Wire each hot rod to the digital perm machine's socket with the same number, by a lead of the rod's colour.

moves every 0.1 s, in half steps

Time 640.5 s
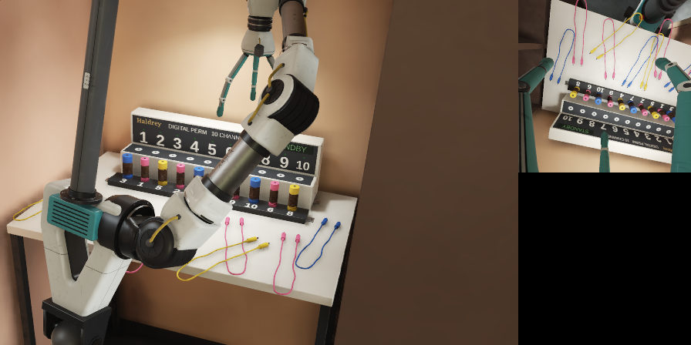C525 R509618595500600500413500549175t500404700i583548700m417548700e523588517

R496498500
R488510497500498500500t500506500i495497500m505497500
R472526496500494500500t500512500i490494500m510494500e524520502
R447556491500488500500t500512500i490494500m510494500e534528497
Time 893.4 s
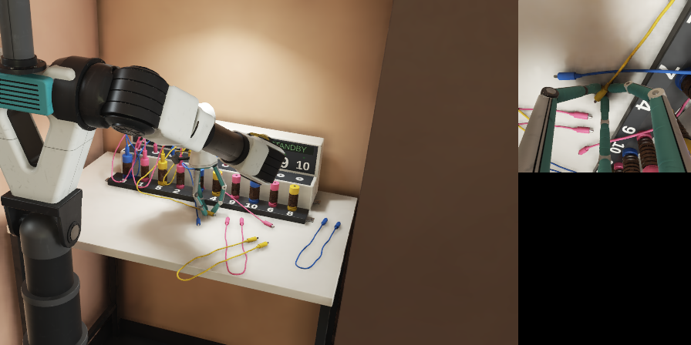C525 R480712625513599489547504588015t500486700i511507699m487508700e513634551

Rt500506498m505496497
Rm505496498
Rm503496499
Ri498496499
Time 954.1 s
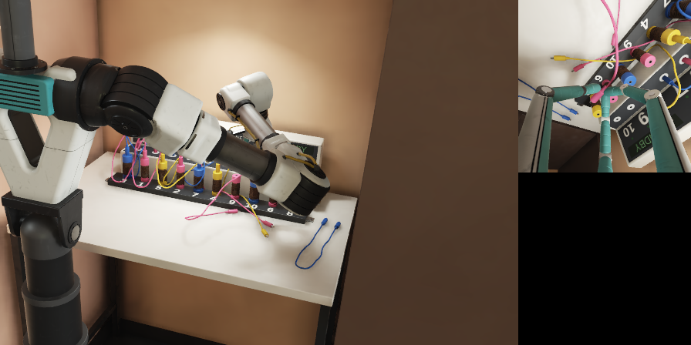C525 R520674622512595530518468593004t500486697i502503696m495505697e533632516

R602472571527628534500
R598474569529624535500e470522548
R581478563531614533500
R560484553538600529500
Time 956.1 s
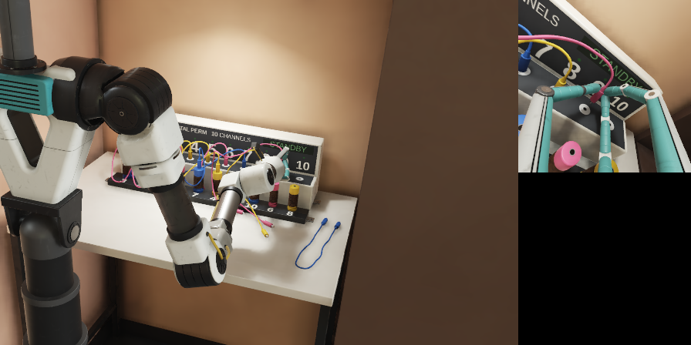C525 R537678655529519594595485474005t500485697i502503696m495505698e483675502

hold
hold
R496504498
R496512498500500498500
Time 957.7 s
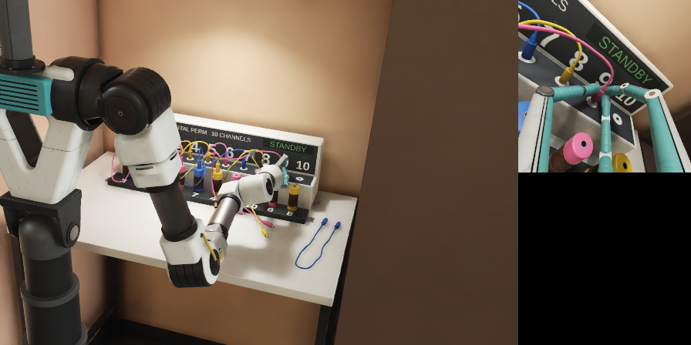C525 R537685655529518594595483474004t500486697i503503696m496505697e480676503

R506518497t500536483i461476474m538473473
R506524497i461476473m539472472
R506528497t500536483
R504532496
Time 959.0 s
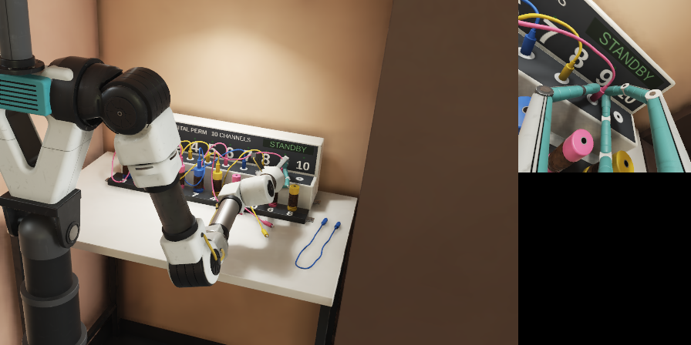C525 R537686655529519594595483474006t500485697i504504697m495506698e481676503

R500502496t500499500i502501500m499501500
Ri501501500m498501500
hold
R497498490
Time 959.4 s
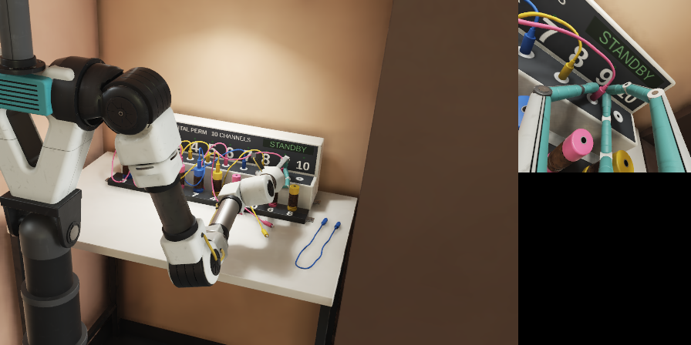C525 R538686655529519594595483474010t500483697i507505697m496506698e480676503

R496492482t500500499m496502500
R489486465m496502500e505500464
R482478448m496502500e505500446
R472470425i501501500e499500422
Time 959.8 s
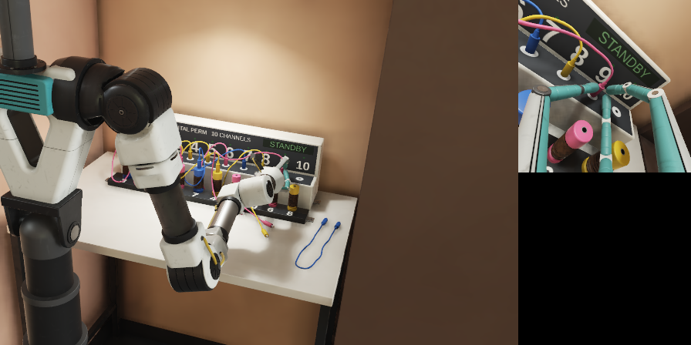C525 R536685650529519594595483474012t500483696i507506697m492508698e480677498

R466466405500500498500t500499502i507503501m493502501e492498403
R456470402494500496500i509504502m493502502e490494401
R449476413481500490500t500499502m493501501e504488412
R443480437454498476500t500499501i504502501m496500501e559470445
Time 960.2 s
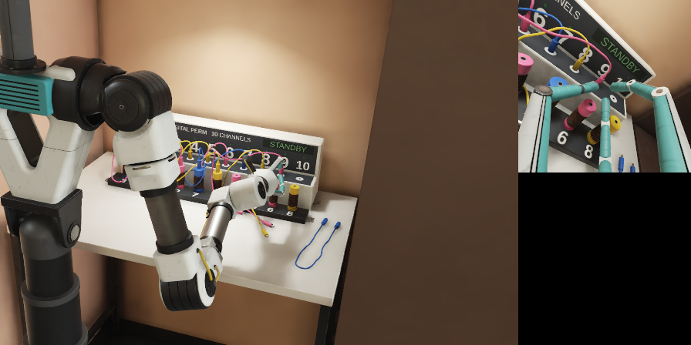C525 R530681635530522593595480474023t500482698i515509699m485510699e479676482

R441484457425494463500t500499501e617454494
R438488469403486456500i502500501
R434494472391478457500
R432500472387470462500
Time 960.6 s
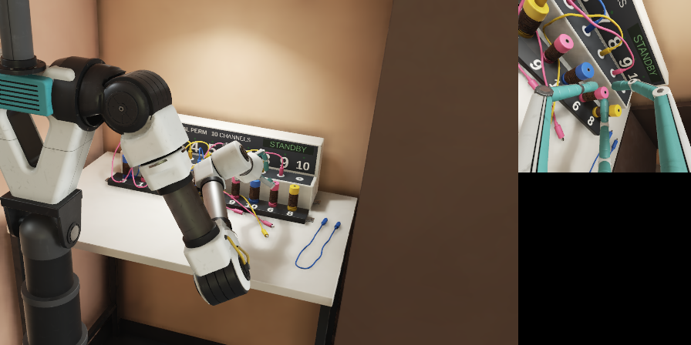C525 R520681628534556576588452496027t500481699i517510700m483510699e499668487

R430502474384462470500
R430502478383454478500
R429502482385448488500
R433502486396446499500e536414670
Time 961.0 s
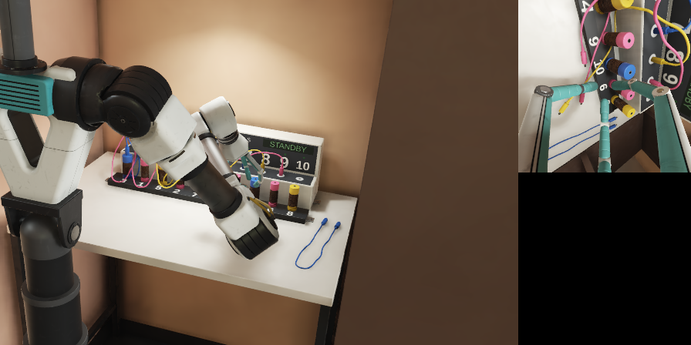C525 R511684622533585541576451542027t500481699i517510700m483510699e510658517

R441504491407450506500e564374644
R455508488419456511500e576352619
R465524485433464512500e554374591
R471536487449474514500e527412565
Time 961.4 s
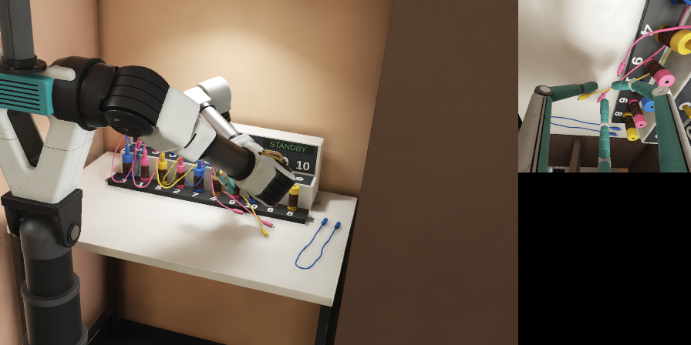C525 R500687617525597495556489582027t500481699i517510700m483510699e519638540

R477540490469484511500e511452535
R486534495e509474515
hold
hold
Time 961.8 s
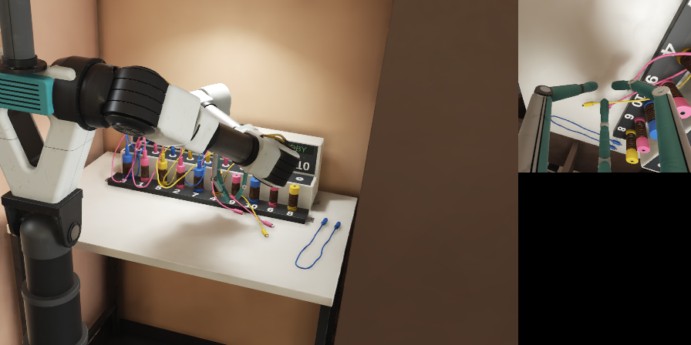C525 R497694615521596483550504586027t500481699i517510700m483510699e521632544

R498500500
hold
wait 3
R499502506502498502500
R505510514504496504500e508486501
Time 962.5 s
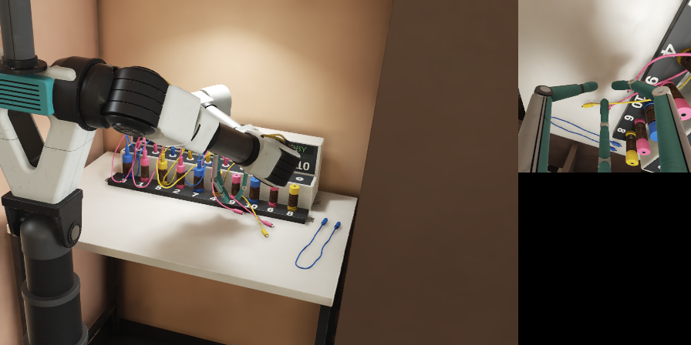C525 R497694616520597484550504586027t500481699i517510700m483510699e521631544

R512524529505492506500e510478505
R516534542507488509500e507480507
R520542550507484511500
R520542552509482513500
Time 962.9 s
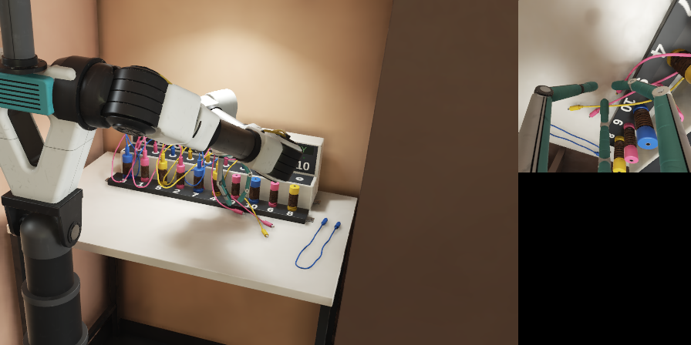C525 R499700622517598488545503589027t500481699i517510700m483510699e522629546

R516534544507486511500
R511524531507490507500
R505512516
hold
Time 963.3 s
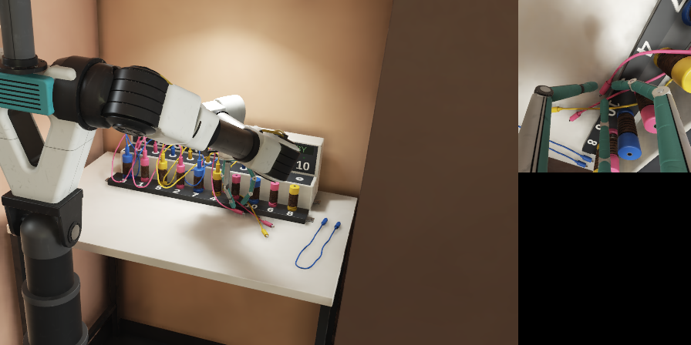C525 R502705629512599492539502592027t500481699i517510700m483510699e520629547

hold
R498498498
R498498498500500500500
hold
R494496499506504503500t500501500i498499500m502499500
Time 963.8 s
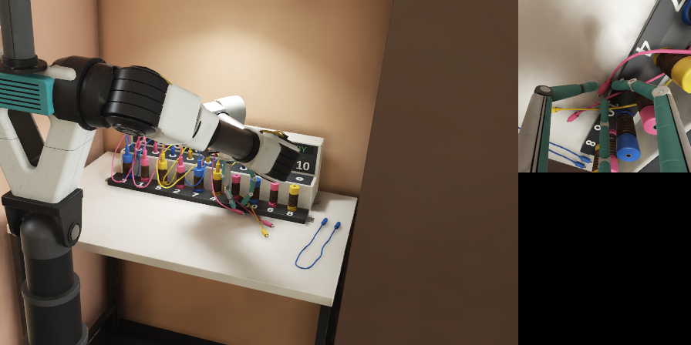C525 R502706629512599493538502592027t500481699i517510700m483510699e521630546

R488494499516512505500t500505499i492496498m507496498
R478490498531526513500t500502500i498499500m502499500
R464486499550542522500t500502499i497498499m503498499
R452482500565556534500t500506499i493496498m507496498
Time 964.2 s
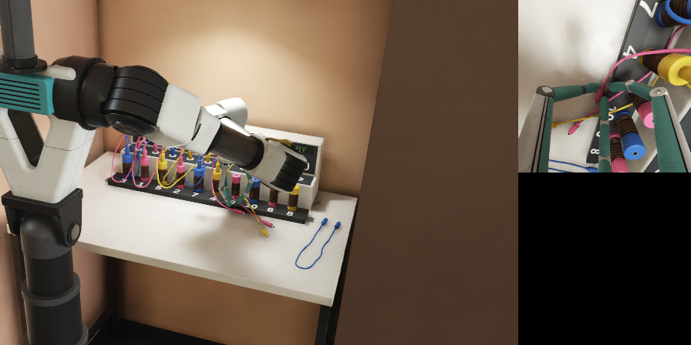C525 R498705631504599511553488584017t500484699i513507699m487507699e524632538

R446480501574564547500t500500501i501501501m499501501
R446484503570560550500t500498501i503502501
R451492508560550549500
R461506515541534538500
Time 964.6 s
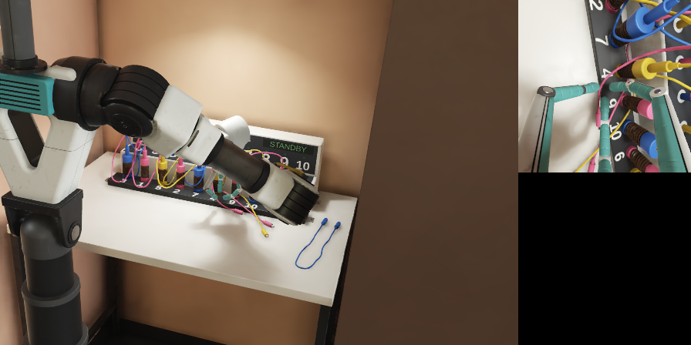C525 R488702634489586549582480554020t500484699i514508699m486508700e529639515

R474518520524518522500
R484524521e489516493
R491522515
R495514510t500505500i496498500m505497500
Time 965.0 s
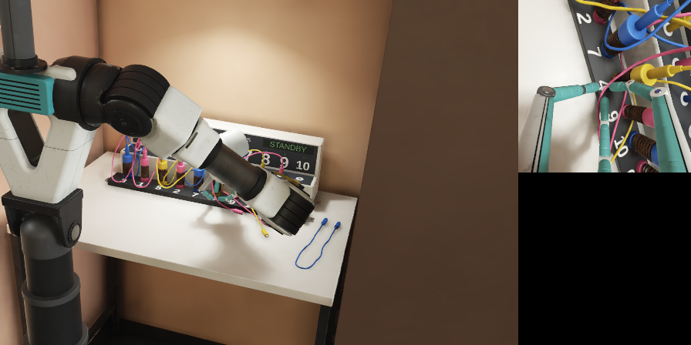C525 R486705638486582556586482548019t500484699i513508699m486508700e527643512

hold
Rt500505500i497498500m505497500
Rt500505500i496498500m505497500
Ri496498500m505497500
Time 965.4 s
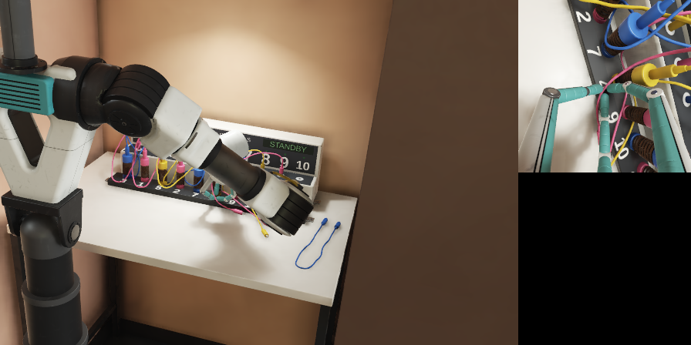C525 R486706638486582556586482548007t500490700i509506700m492505700e526643512

Rt500505500i496498500m505497500
Rt500506500i496497500m506496499
Ri495497500m507496499
Rt500504499i495496499
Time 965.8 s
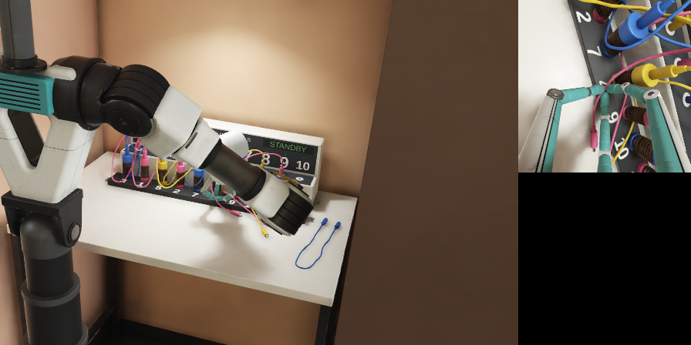C525 R486706638486582556586482548004t500492701i508505701m494504701e526643512

Rt500502498i493495498m504497498
Ri493495499
Rt500503499m503498498
Rt500503499i497498498
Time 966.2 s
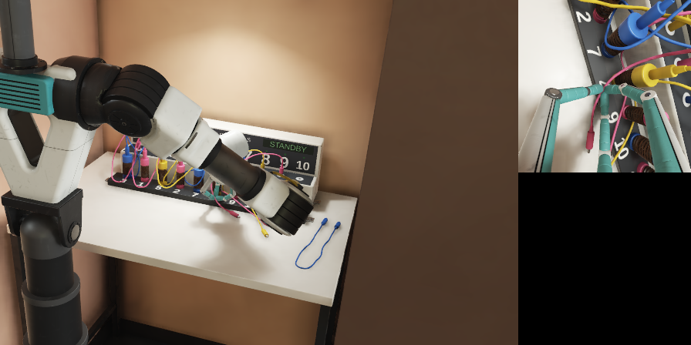C525 R486706638486582556586482548002t500490701i505503701m494504701e526643512

Rt500508497i492495495m509494496
Rt500512496i486491493m515491494
Rt500515495i483489492m518489492
hold
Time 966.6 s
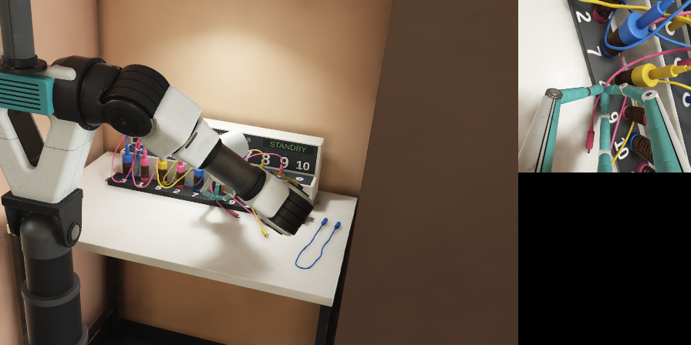C525 R486706638486582556586482548000t500492700i504503700m497503700e526643512

hold
hold
hold
R495496494
R493494485
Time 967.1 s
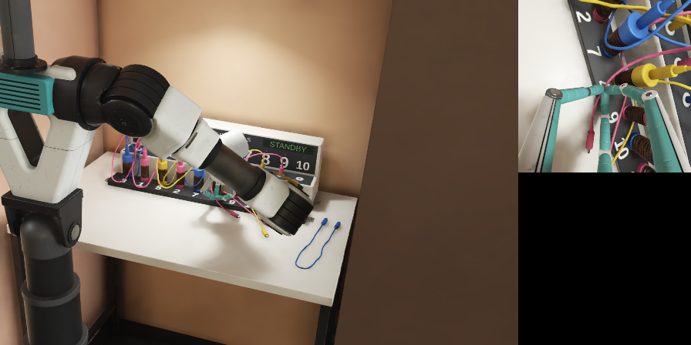C525 R486706638486582556586482548000t500492700i504504700m497503700e526643512

R488494471
R484494456496500500500
R478500448483494492500
R472506449461484483500
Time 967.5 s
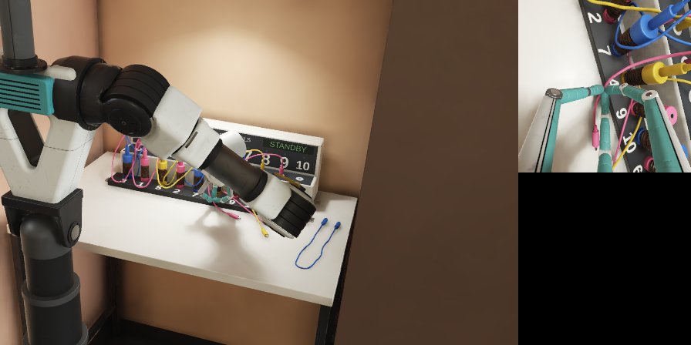C525 R484706632486583553585483549000t500492700i504504700m497503700e528642509

R468514457444476475500
R465522461432470474500i483489492
R469520465436472476500
R475514470447476481500
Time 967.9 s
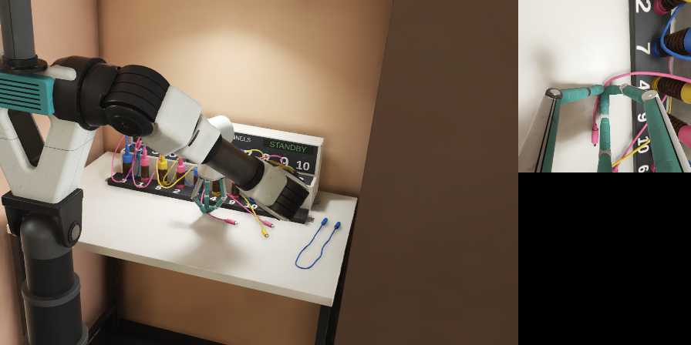C525 R479710623493598521575491566000t500492700i504504700m497503700e524641526

R484506481467484489500t500511495i486491493m513491493
R491502487482492494500t500499498i499498497m500499497
Rt500486499i514507499m486507499
Rt500482500i519510500m481511500
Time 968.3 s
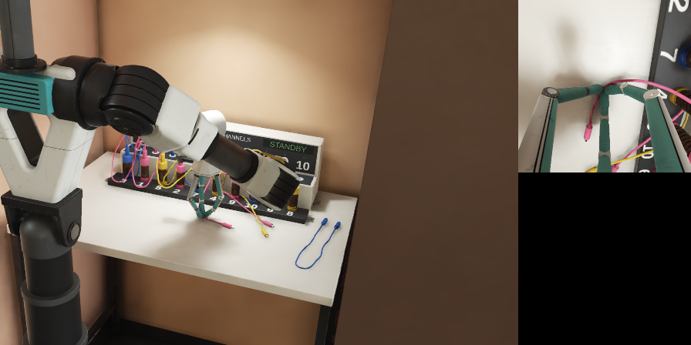C525 R477712620497600506570498572006t500487699i507504698m493504698e521640533

Rt500485501i518510501m483510501
R498498500i508505500
Rt500499500i502501500
hold
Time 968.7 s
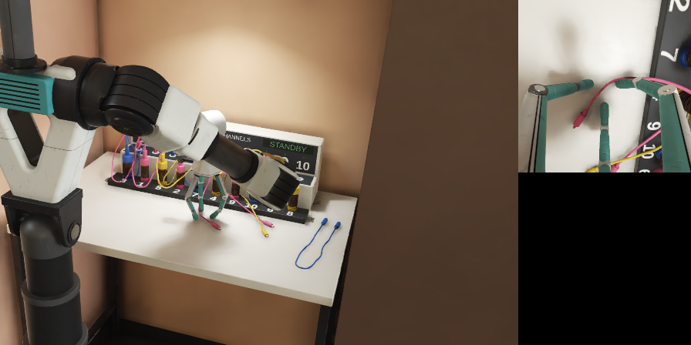C525 R478712620497600505570498572042t500473700i523514699m477513699e521640534

hold
hold
R498494500
R498486498
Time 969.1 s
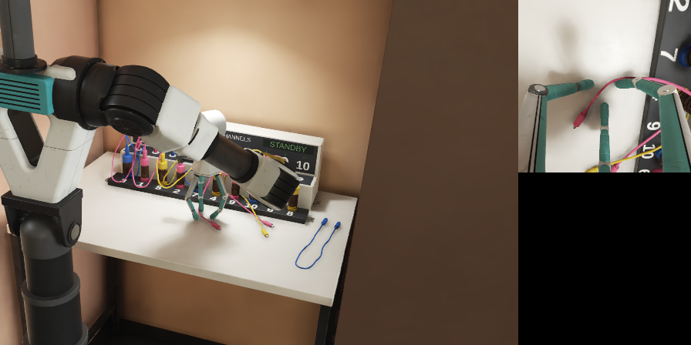C525 R478712620497600506570498572041t500473699i523514699m476514699e521640534

R498472498500502500500
R499458494498504500500
R497456484492526499500
R499470468484560501500e500500504
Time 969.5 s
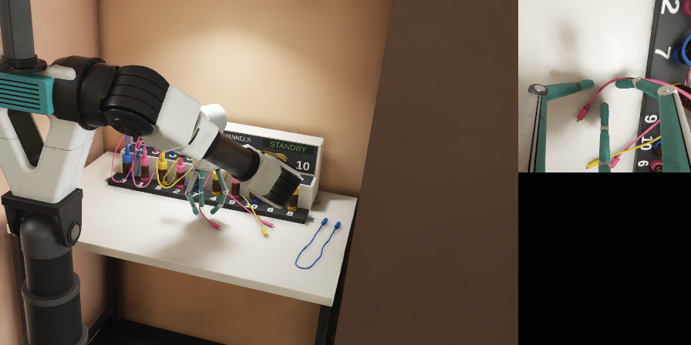C525 R478706619497600505572499569041t500473699i523514699m476514699e521639534

R500486454476590498500e492512501
R501498446472604496500e490516499
R502502450475596492500t500505500i496498500m504498500e498502502
R501502460481576492500e508486505
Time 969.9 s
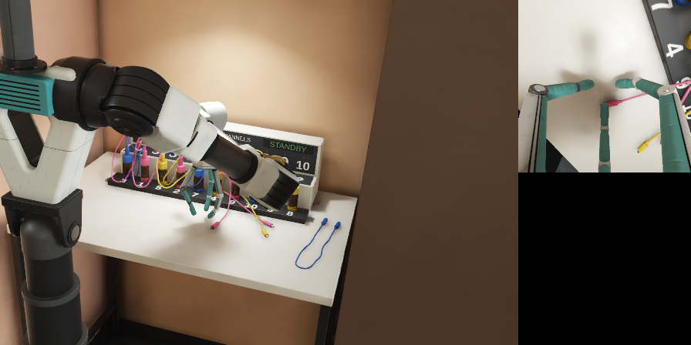C525 R478705610498600492597504522039t500474699i523513699m477513699e520641534

R500500474487550493500t500505500i496498500m504498500e514478505
Rt500501500i499500500m501500500
Rt500505499i494496499m506496499
Rt500501500i499499500m501499500
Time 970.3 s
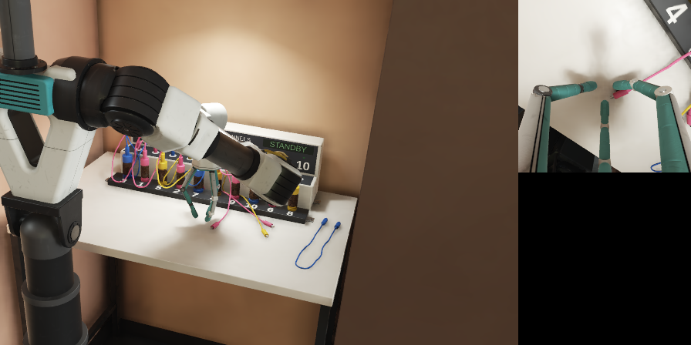C525 R479705607498599486600502500029t500480699i518511699m482511699e522638535

Rt500503499i497498499m503498499
Rt500499501i501501501m499501501
R498498500500502500500
R508498501498512502500
R520500502496528504500
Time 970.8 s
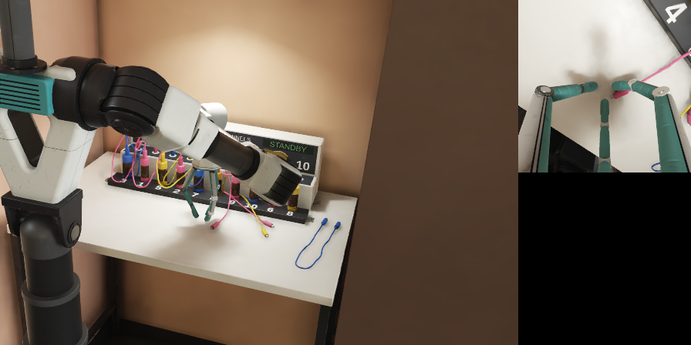C525 R479705607498599486600502498027t500480700i517510700m482510700e522638535

R542502504490554505500
R558504507485572507500
R556504507483570507500
R544504504486556505500
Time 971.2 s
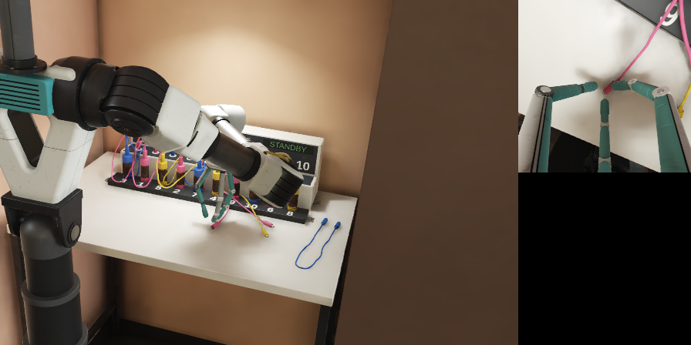C525 R485706607490598482595504469027t500480700i517510700m482510700e522638533

R524502500492534503500
R508498499496516500500
hold
hold
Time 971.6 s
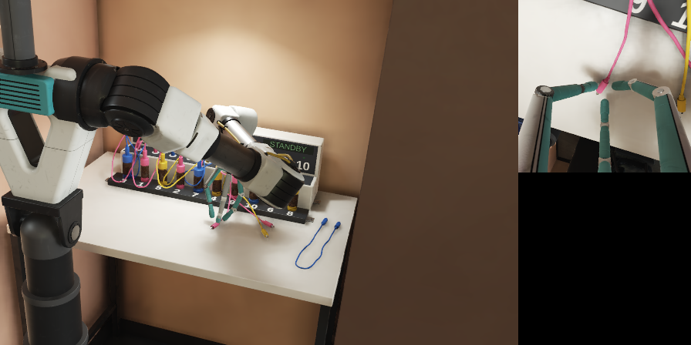C525 R490707608484596479587504450027t500480700i517510700m482510700e523638533

hold
R496508496
R497518492
R497534492
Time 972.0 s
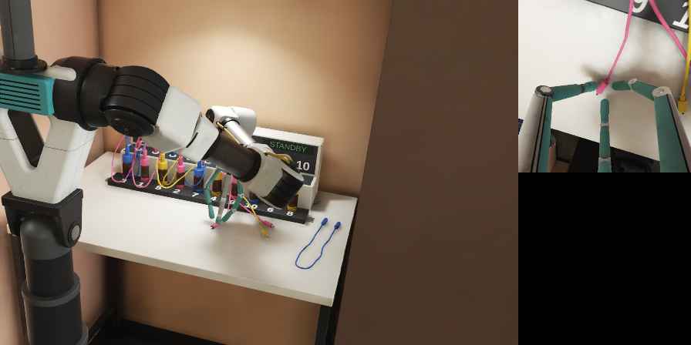C525 R489708607484597479587503451027t500480700i517510700m482510700e522639533

R497542494
R496540498
R496532498t500504500i499499501m503498500
R493528493t500506500i501499503m505497500
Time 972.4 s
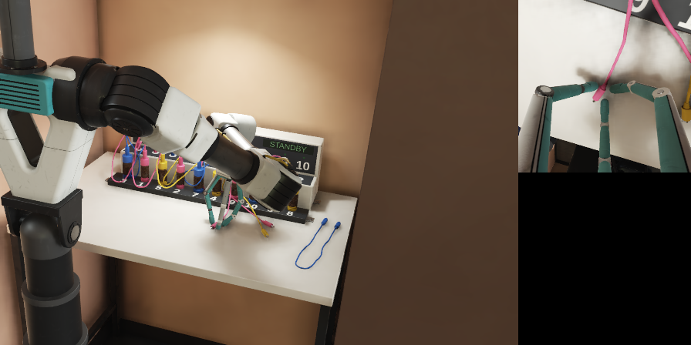C525 R490712608485597480587503450024t500481700i512509696m483510700e521640533

R495526492i503498503m505497500
Rt500504500i503498503m505497500
Rt500504501i503498503m501499500
Rt500499500i503498503
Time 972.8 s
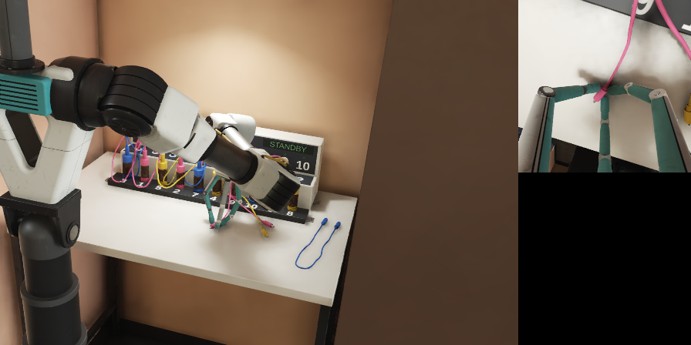C525 R489712608484597481587505451014t500485699i507508697m488508700e521641532

Rt500504499i500497501m508495497
Rt500515494i487489494m523487490
Rt500526490i476483487m533480482
Rt500529488i473481484m532480481
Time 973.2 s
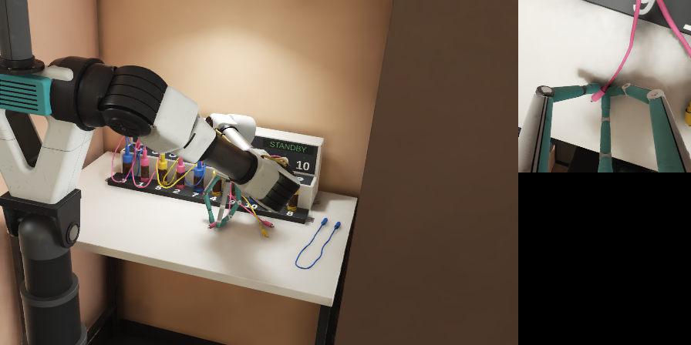C525 R489713608483597481587505451006t500486697i504505696m495505697e521641532

Rt500528489i474482485
hold
hold
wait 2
R503512488
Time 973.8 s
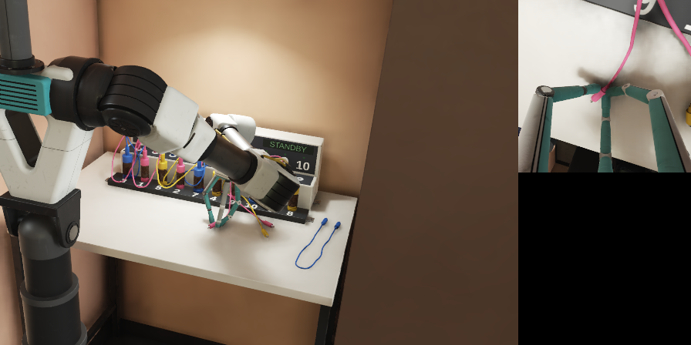C525 R489713608483597481587505451005t500486697i504505695m495505697e521641532

R503502488e506494499
R503484488
R501464490
R496454496
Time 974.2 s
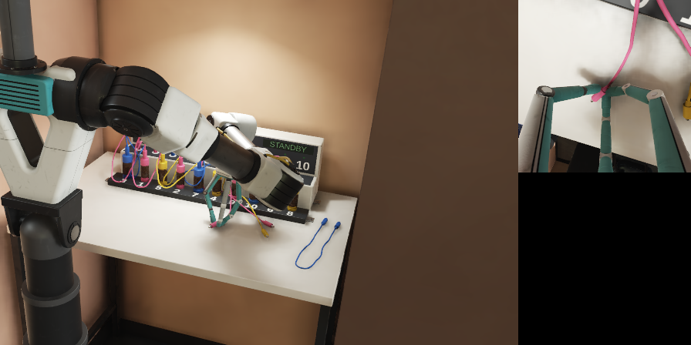C525 R490710607484597479587504451005t500487697i504505696m496506697e522640532

R496458498t500520494i482486491m521484489
R496474500t500518494i484487492m519485489
Rm520485490
hold
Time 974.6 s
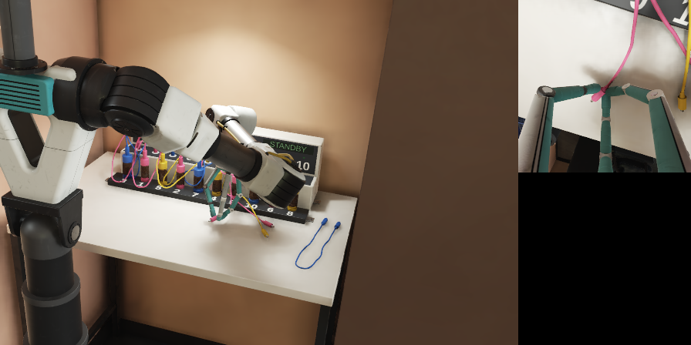C525 R489706607484597479587503451006t500486698i504505696m495506697e523638533

hold
hold
R496474496512500495500
R497448492529500488500
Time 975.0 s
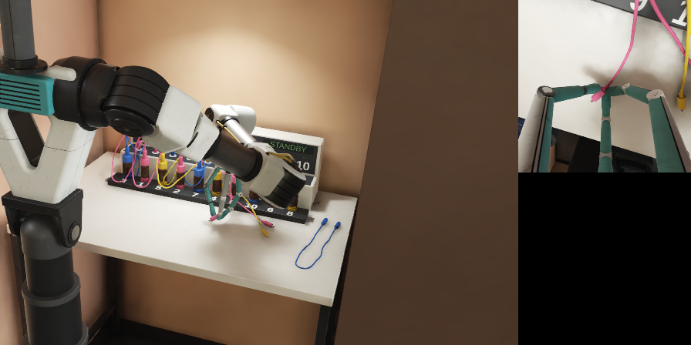C525 R489705607486597482587504451006t500486698i504505696m496506698e524638532

R495404486554502479500
R492374481573504472500t500521493i482487491m521484488
R474360494589504466500t500524491i478485488m525482485
R455366512596504462500t500522492i481486490m522483487
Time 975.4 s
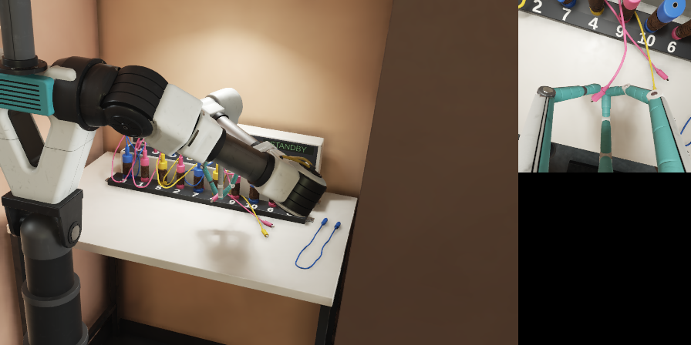C525 R489685608503597524587510452006t500487698i504506696m496506697e533633516

R445390537598498460500t500524491i478484488m526481485e499520438
R451420560594492460500t500527489i474482485m529479482e482540452
R486450575591480450500m530479482e474552433
R535474585588468433500e467560397
